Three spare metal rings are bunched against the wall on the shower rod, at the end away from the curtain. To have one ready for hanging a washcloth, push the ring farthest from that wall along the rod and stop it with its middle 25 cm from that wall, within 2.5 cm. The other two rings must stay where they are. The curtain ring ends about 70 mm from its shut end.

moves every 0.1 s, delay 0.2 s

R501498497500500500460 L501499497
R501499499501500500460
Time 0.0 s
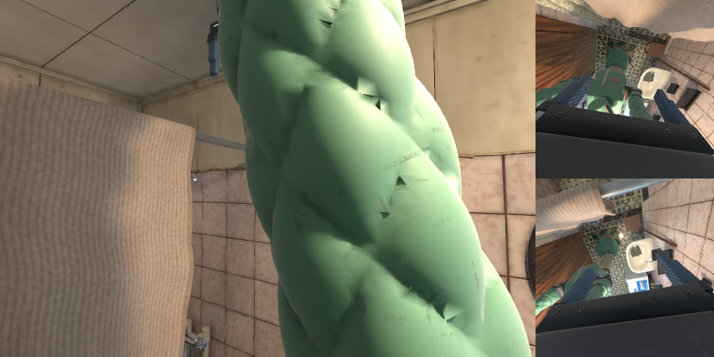C497 R479433401500600500553500585110e501438292 L431433293500600500553500585110e435438181

R502499501501500500460e490503507
R503500506503501501460e484505508
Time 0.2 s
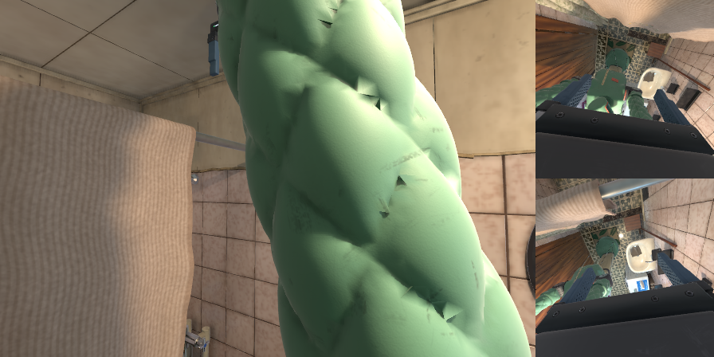C497 R479433401500600500553500585100e501438292 L431433293500600500553500585110e435438182

R505502512505501502460e480506509
R507504519506501502460e478507512
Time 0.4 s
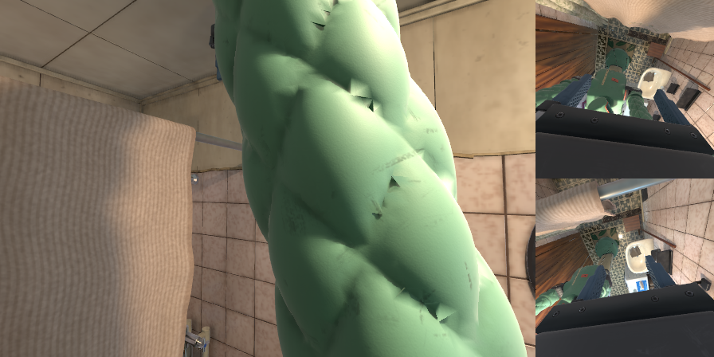C497 R479433402500600501553499585060e500439292 L431433293500600500553500585110e435438182

R509505524508502502470e484506513
R511506531510503502500e485506515
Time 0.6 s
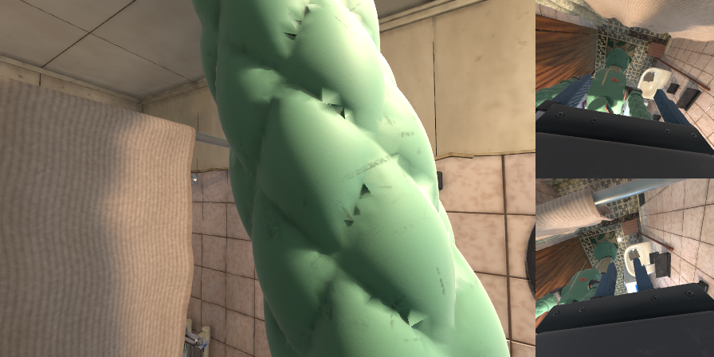C497 R480434406498600505554497584020e497440293 L431433293500600500553500585110e435438182

R514507537513503503500e484507517
R516509543514503504500e484507519
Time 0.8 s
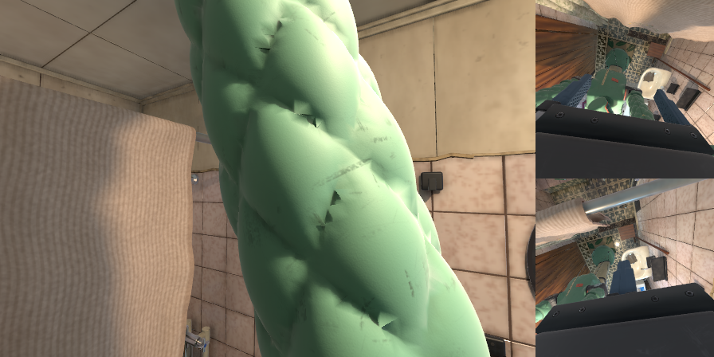C497 R482436412497599511555493583000e494440294 L431433293500600500553500585110e435438182

R517510548516503504500e482509522
R518510552517504504500e477512525
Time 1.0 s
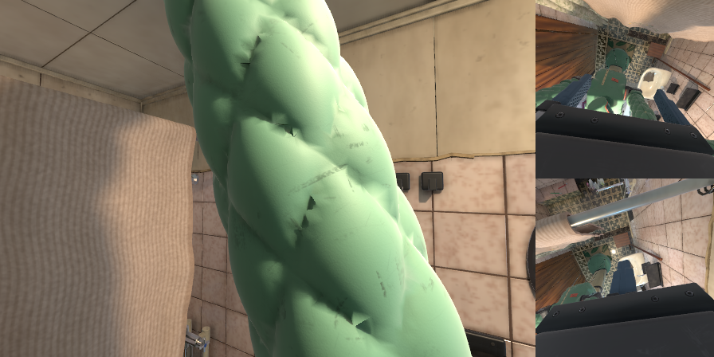C497 R485437421495598520557487581000e492441297 L431433293500600500553500585110e435438182

R517510553518504504500e479512526
R517510555518504505500e489509525
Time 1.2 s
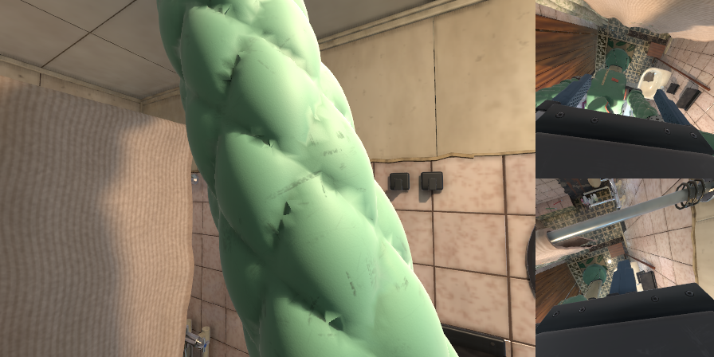C497 R488440431492595530559480578000e489443300 L431433293500600500553500585110e435438181

R517509553518504505500e498506523
R519508550517504504500e501505522
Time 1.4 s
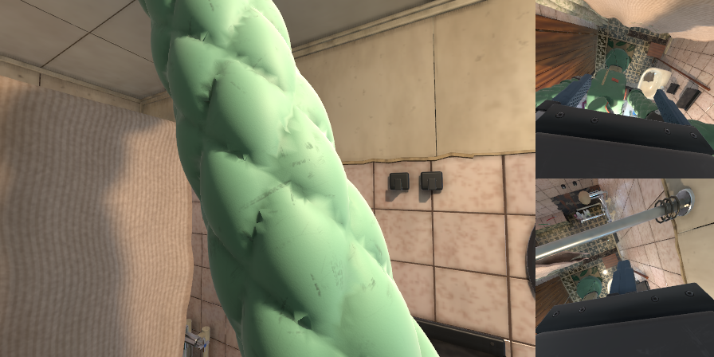C497 R491442443490590542562473573000e485445305 L431433293500600500553500585110e435438181

R518507545516504504500e501505522
R514505538514503504500e501505520
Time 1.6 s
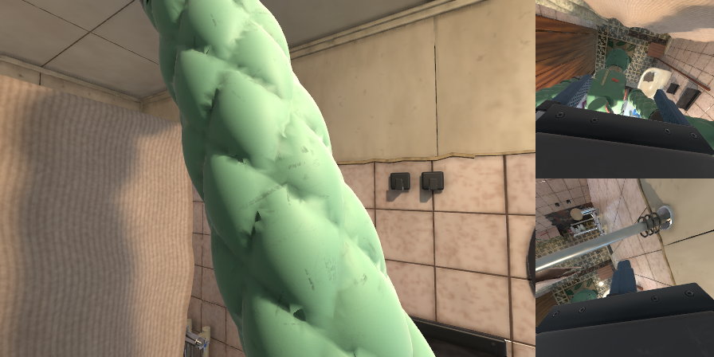C497 R495445455489584552566467568000e486446308 L431433293500600500553500585110e435438181

R512505533512502503500e501505520
R508504525509502502500e500505517
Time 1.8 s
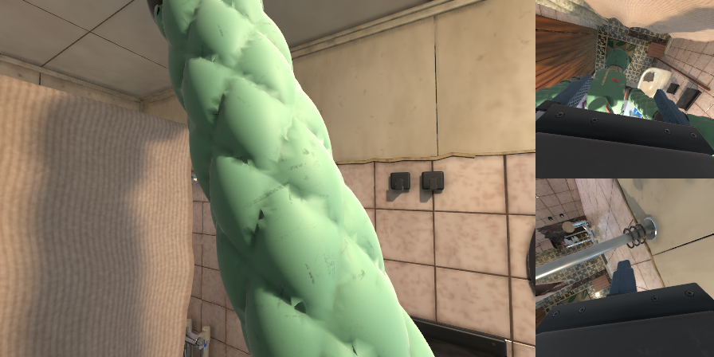C497 R498446464488578561568462562000e487446311 L431433292500600500553500585110e435438181

R507503521508502502500
R504501513506501502500
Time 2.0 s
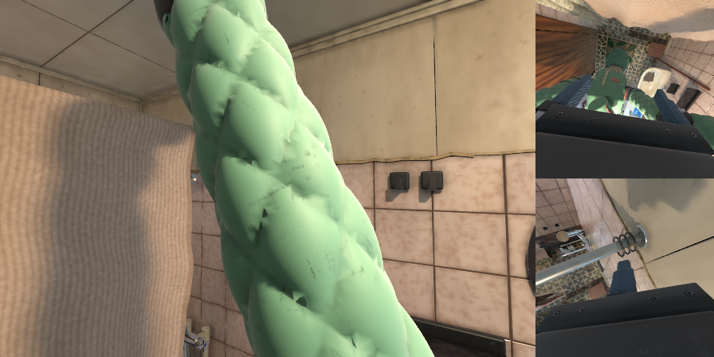C497 R500448471487573567570459559000e487447314 L431433292500600500553500585110e435438181

R504499508504501501500
R502498502
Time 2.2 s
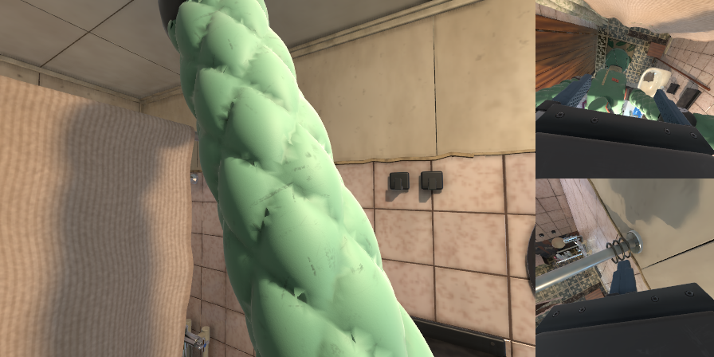C497 R502449475487570570571457556000e488447316 L431433292500600500553500585110e435438180

hold
hold
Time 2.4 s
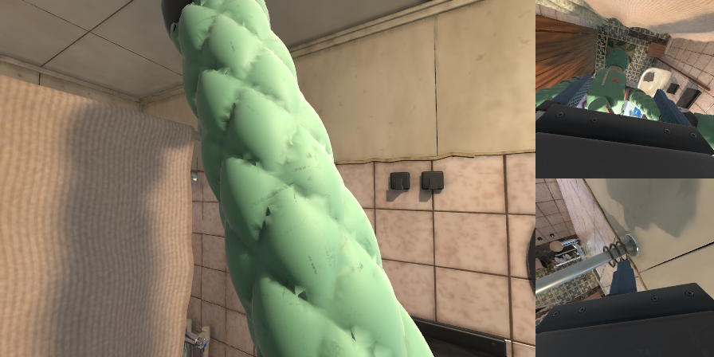C497 R502449477487568572572456554000e489447317 L431433292500600500553500585110e435438180

hold
R501498497
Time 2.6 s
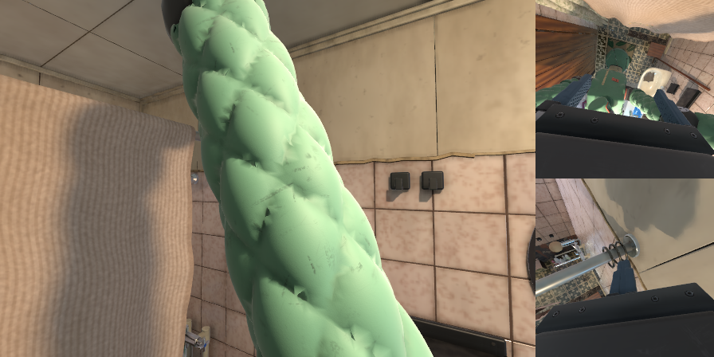C497 R502449477487568572572456554000e489447317 L431433292500600500553500585110e435438180

hold
hold
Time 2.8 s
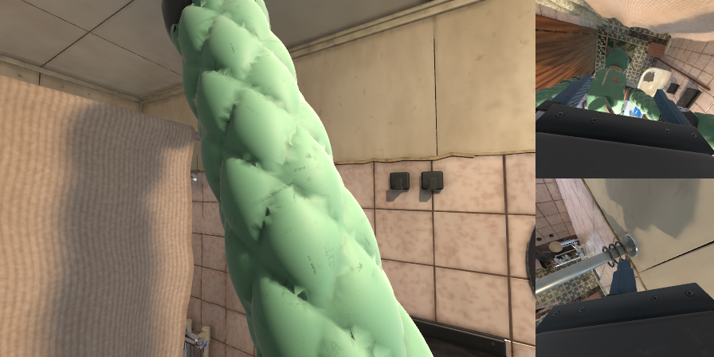C497 R502449477487568572572456554000e488447318 L431433292500600500553500585110e435438180

R501497496
R501496495
hold
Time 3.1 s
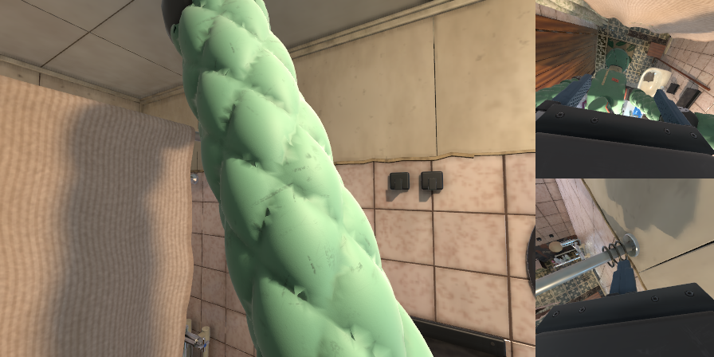C497 R502449477487568572572456554000e488447318 L431433292500600500553500585110e435438181

hold
hold
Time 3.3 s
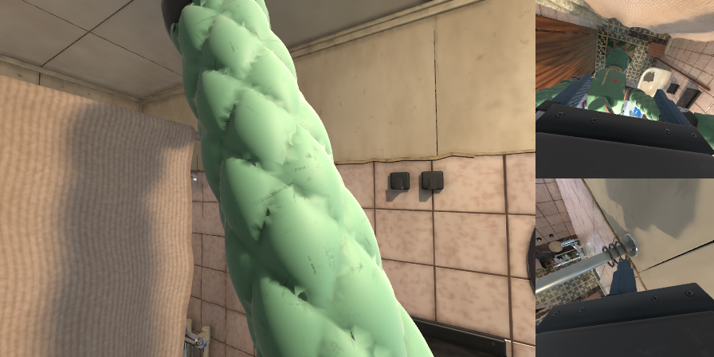C497 R502449477487568572572456554000e489447317 L431433292500600500553500585110e435438180

hold
R501500499
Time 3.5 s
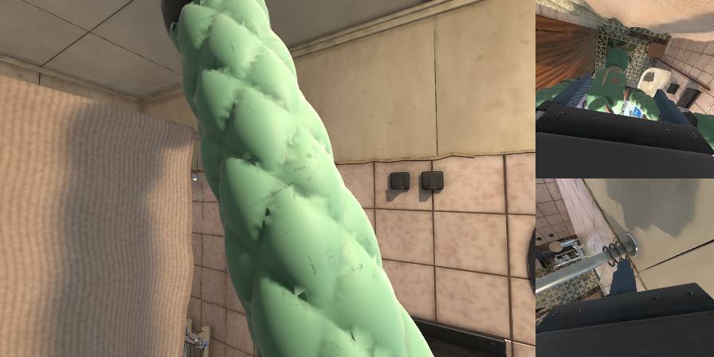C497 R502448477487568572572456554000e489447317 L431433292500600500553500585110e435438180

R501503500
R502506501
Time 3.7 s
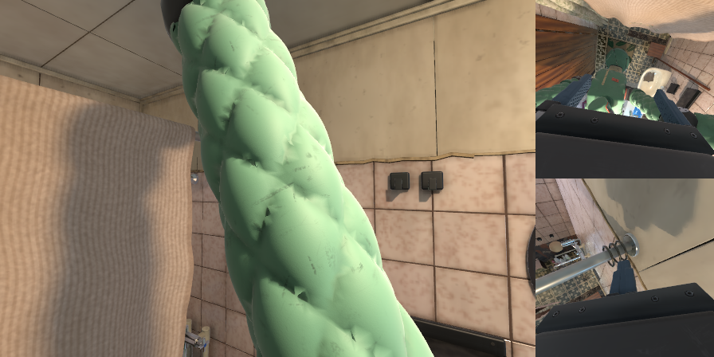C497 R502448477487568572572456554000e488447317 L431433292500600500553500585110e435438181

R502508501
R502509502
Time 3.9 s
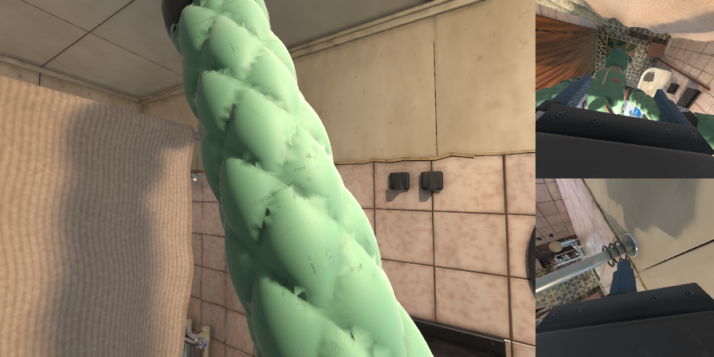C497 R502449477487568572572456554000e488447318 L431433292500600500553500585110e435438181

R502510502
R503510502
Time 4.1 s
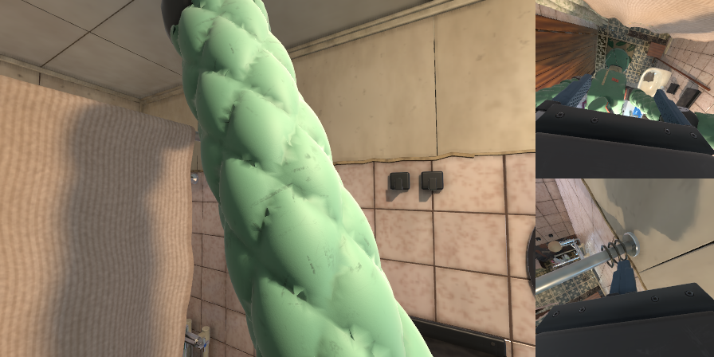C497 R503451478487568572572456554000e488447318 L431433292500600500553500585110e435438181

R503511503
R502511503e499503509
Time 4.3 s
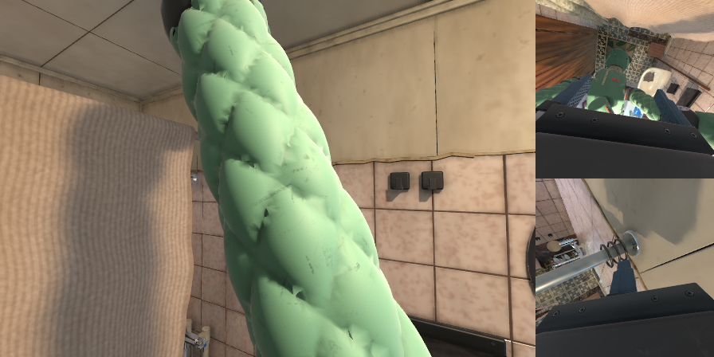C497 R503454479487568572572456554000e488448318 L431433292500600500553500585110e435438180

R501511502e499503508
R499508499
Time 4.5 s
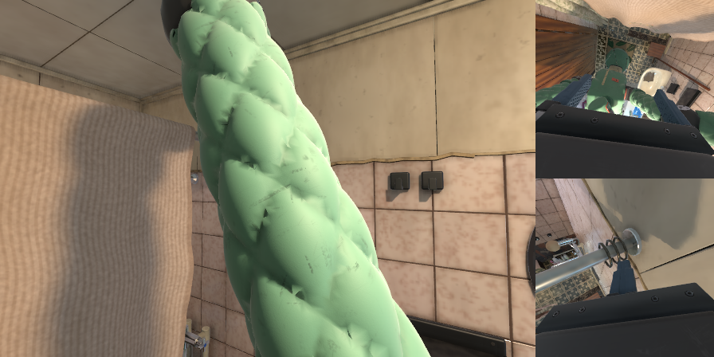C497 R504456480487568572572456554000e488448319 L431433292500600500553500585110e435438180

R498505497
R497502495
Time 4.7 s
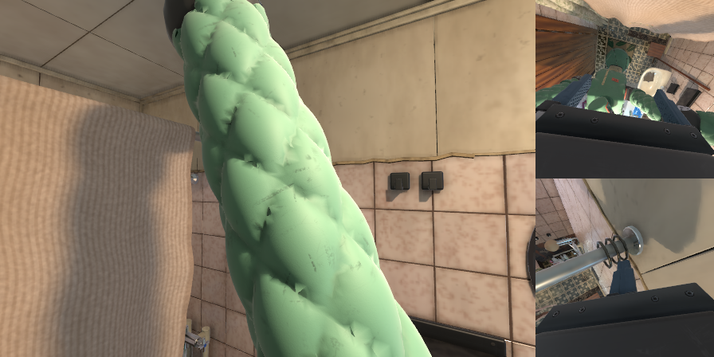C497 R504459481487568572572456554000e488448319 L431433292500600500553500585110e435438180

R496501494
R495500492
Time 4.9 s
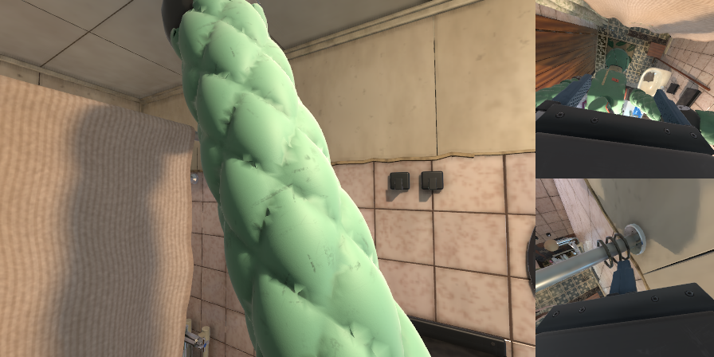C497 R503461481487568572572456554000e488448319 L431433292500600500553500585110e435438180

R495500491499499501500
R493500488498498502500
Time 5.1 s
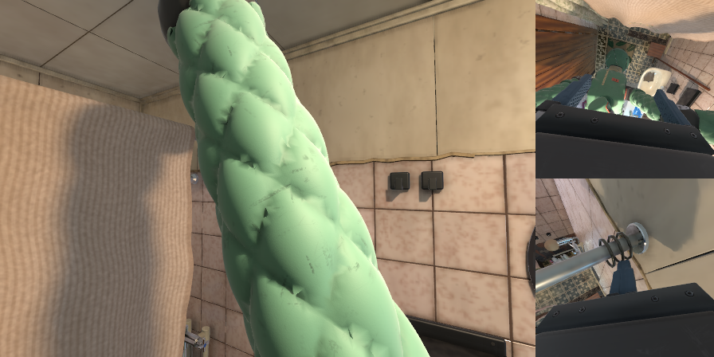C497 R502462481487568572572456554000e487448318 L431433292500600500553500585110e435438180

R491501486497497502500
R489500482496496503500
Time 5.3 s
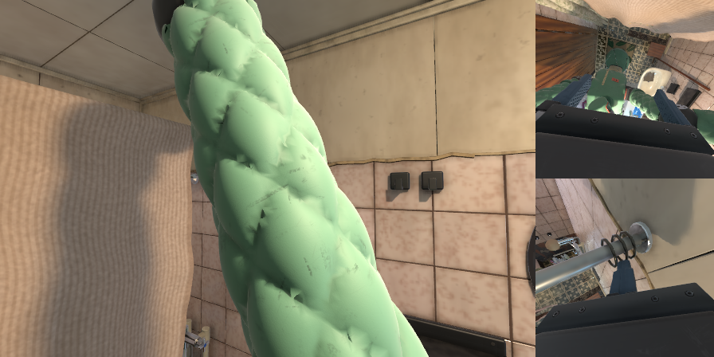C497 R501462479487568572572457555000e486448317 L431433292500600500553500585110e435438180

R487500479494495503500
R485499474493494504500 L500499497
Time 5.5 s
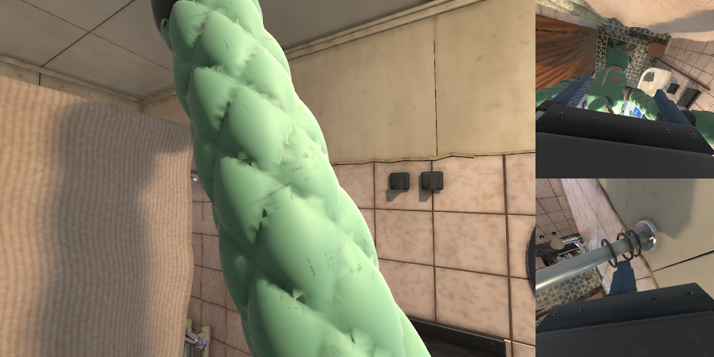C497 R499462477484570570571459557000e486447315 L431433292500600500553500585110e435438181

R483499471492493505500e495501497
R481498468491492506500e491503498
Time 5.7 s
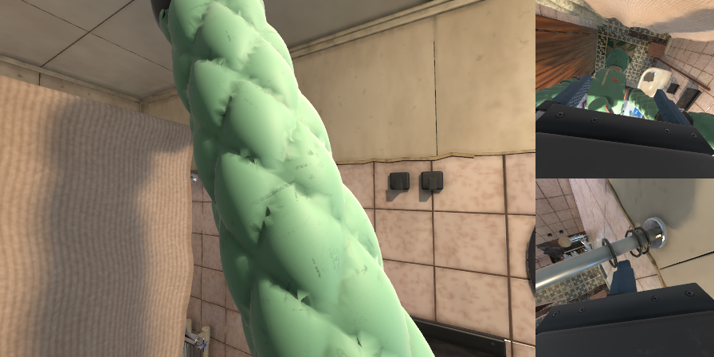C497 R497463473480572567570463561000e487446313 L431433292500600500553500585110e435438181

R479499466490491506500e488505500
R478500465489491507500e488504499
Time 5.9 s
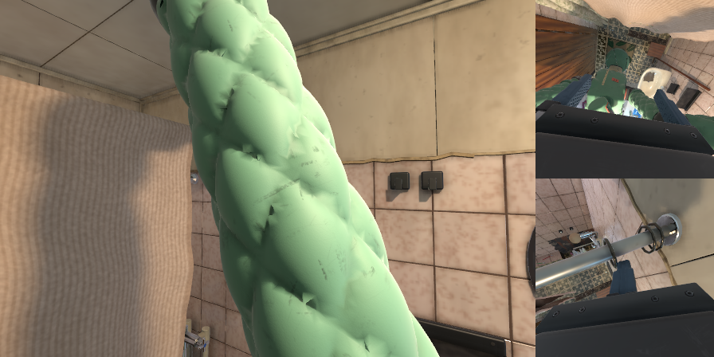C497 R493463468475575562568469566000e487446310 L431433292500600500553500585110e435438180

R480500466489491507500e486506501
R483499470491492506500e491504501
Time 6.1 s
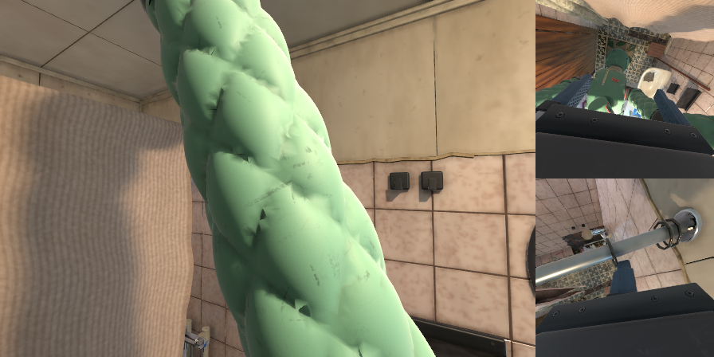C497 R489463461468577555565476572000e485446309 L431433292500600500553500585110e435438181

R485499474492493505500e496502500
R488499477493494504500e494503502
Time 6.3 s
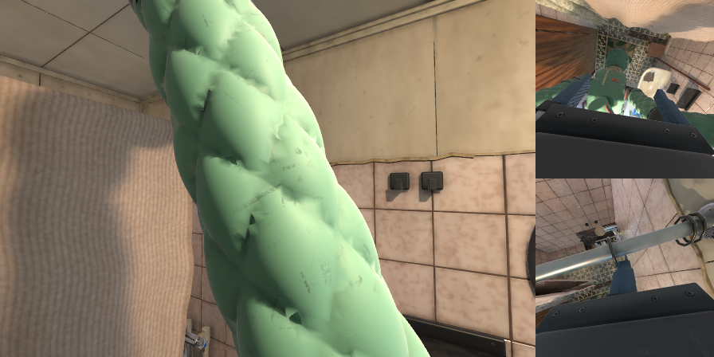C497 R484463455461579546562485577000e483447308 L431433292500600500553500585110e435438181

R490499480494495503500e487506505
R492499484496496503500e488506505
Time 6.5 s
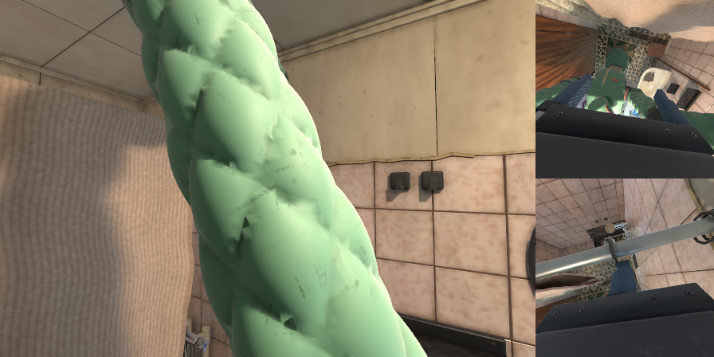C497 R481463450456580540558492581000e483446306 L431433293500600500553500585110e435438181

R494498488497497502500e495503504
R498497492
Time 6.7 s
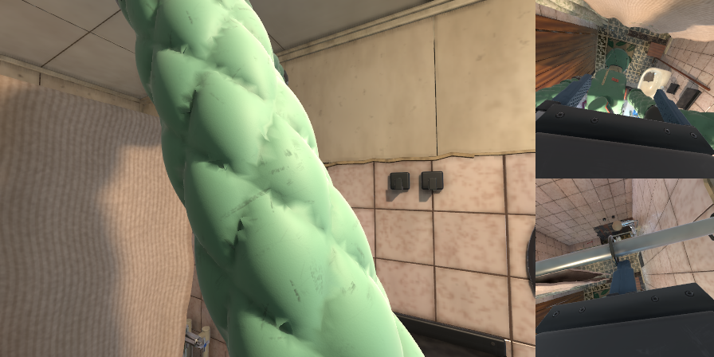C497 R479464446453581535555497583000e480447305 L431433292500600500553500585110e435438181

R502494495
R506490495
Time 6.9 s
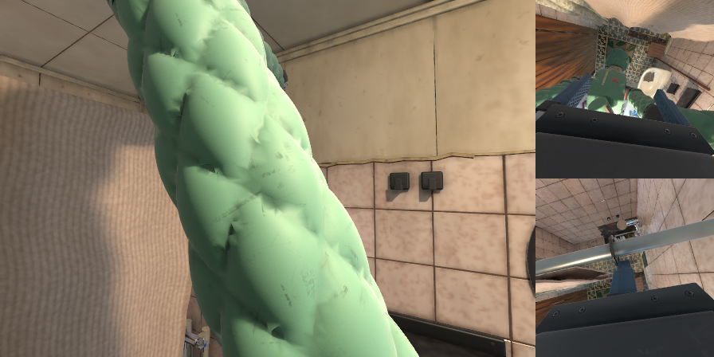C497 R477464444451581532553499585000e480447305 L431433292500600500553500585110e435438181

R509488495
R510486495
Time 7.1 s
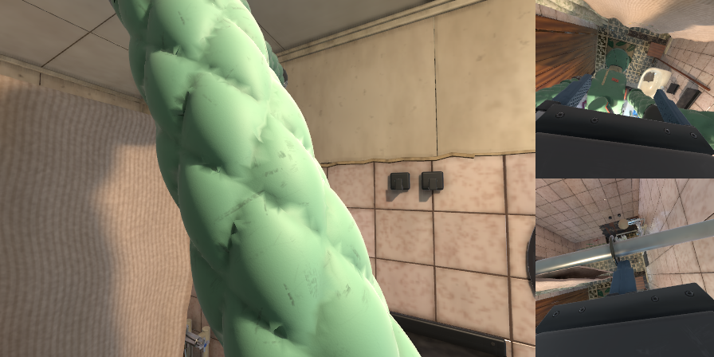C497 R477463443451581531553500585000e480447305 L431433292500600500553500585110e435438181

R510486495
R509485494
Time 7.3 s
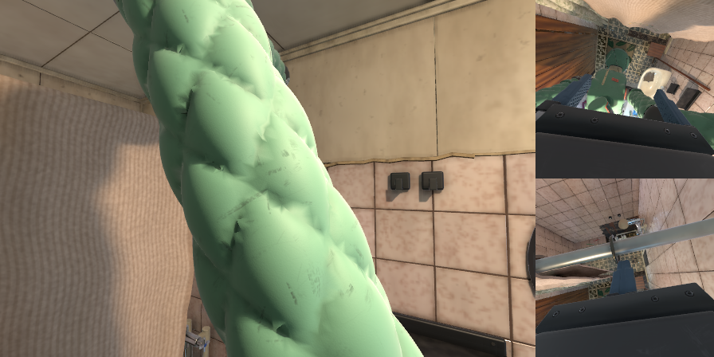C497 R479461443450581531553500585000e481447305 L431433292500600500553500585110e435438181

R509485494
R509485494
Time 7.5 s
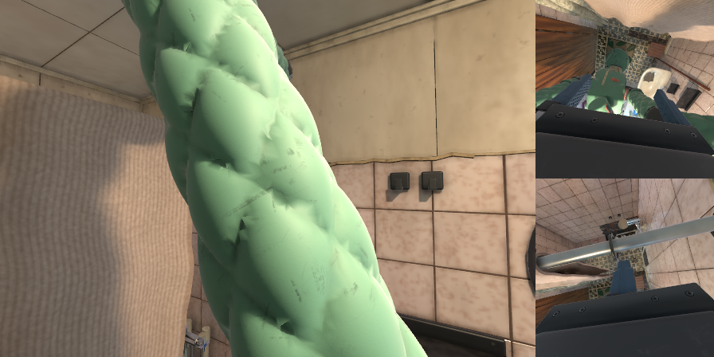C497 R481458442450581531553500585000e483446305 L431433292500600500553500585110e435438181

R509487495
R506489495
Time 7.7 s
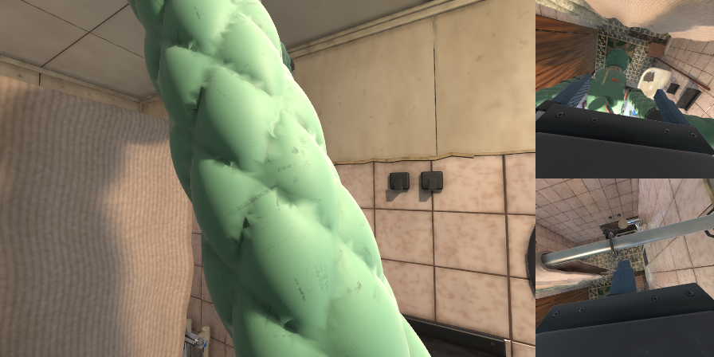C497 R483456441450581531553500585000e484446305 L431433292500600500553500585110e435438181

R505492496
hold
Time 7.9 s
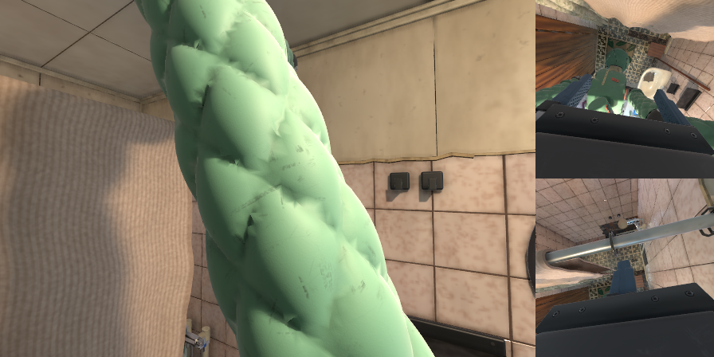C497 R484453441451581531553500585000e485445306 L431433292500600500553500585110e435438181

hold
hold
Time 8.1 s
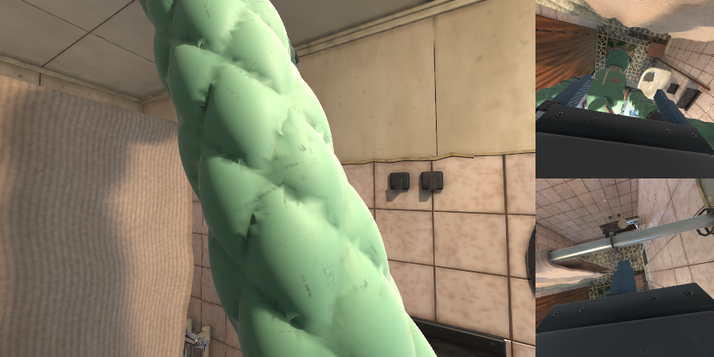C497 R485452441451581531553500585000e486445306 L431433293500600500553500585110e435438181

R501496496500500500540
R503493495500500500540e503500504
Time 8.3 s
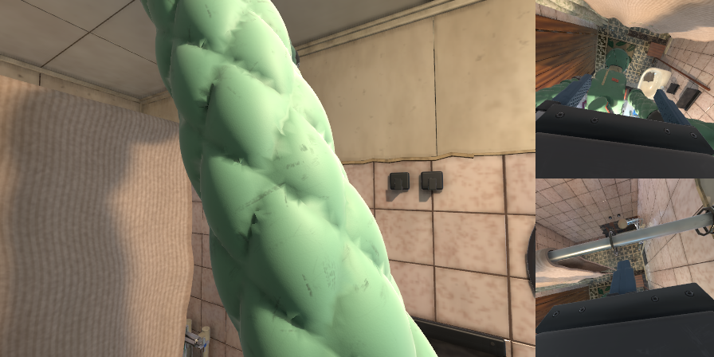C497 R485452441450581531553500585000e486445306 L431433293500600500553500585110e435438181

R506489494500500500540
R509486493500500501540
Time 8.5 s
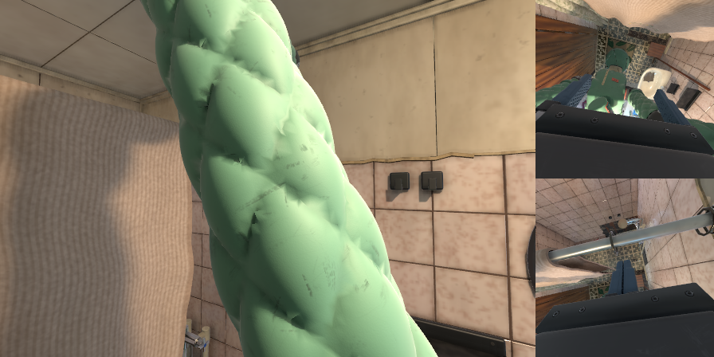C497 R486451440451581531553500585012e486445306 L431433293500600500553500585110e435438181

R510484492500500500540
R510484491500500500540
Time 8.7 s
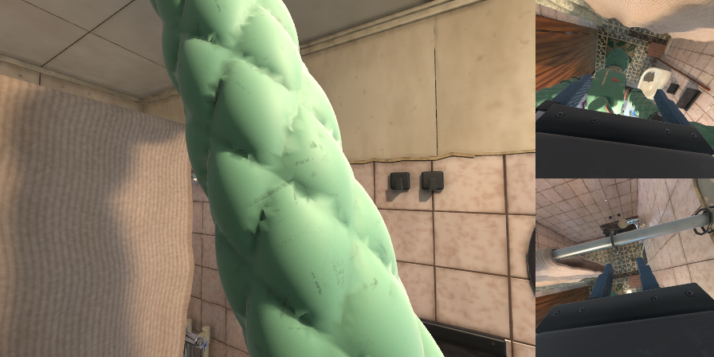C497 R487449440450581531553500585051e488444305 L431433292500600500553500585110e435438181

R510484491500500500529
R510483492
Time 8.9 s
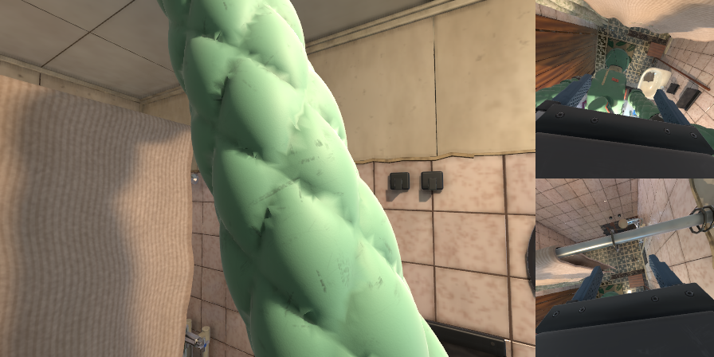C497 R489446438450581531553500585091e489444305 L431433292500600500553500585110e435438181

R509484492
R508485492
